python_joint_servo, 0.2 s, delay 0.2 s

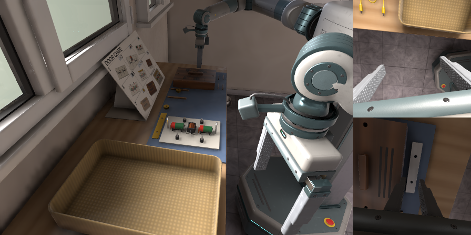R joints 103 76 -111 111 -90 81 48, 499 -487 815, 0 0 -100, -24 -97 0, 30. L joints 105 74 -88 107 99 -104 35, 503 485 975, 0 0 -100, 0 -100 0, 128. Torso joints 592. Base. Camera 704 732 1351, -5 -80 -60, -100 6 0
right.servo_j([1.797, 1.324, -1.932, 1.933, -1.570, 1.418, 0.838])
right.gripper.move(0.030)
left.servo_j([1.825, 1.291, -1.527, 1.873, 1.726, -1.823, 0.605])
left.gripper.move(0.128)
torso.move(0.592)
base.move(0.000, 0.000, 0.000)

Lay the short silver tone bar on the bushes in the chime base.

right.servo_j([1.712, 1.309, -1.953, 1.915, -1.620, 1.327, 0.845])
